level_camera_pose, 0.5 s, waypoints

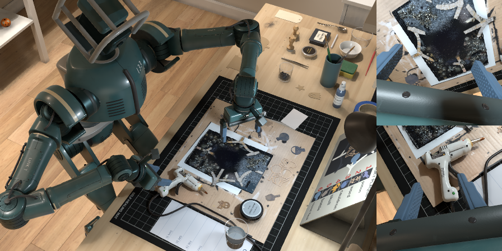R -91 1254 914, 53 74 41, 61 0 -79, 56. L 165 1188 1037, 1 100 1, -93 1 -36, 110. Base. Camera 1345, 0 74 67, 100 0 0
R477813479553574541561500421056 L541797509501600501407501464110 B500500500

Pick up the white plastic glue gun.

R478830475556573539558499418056
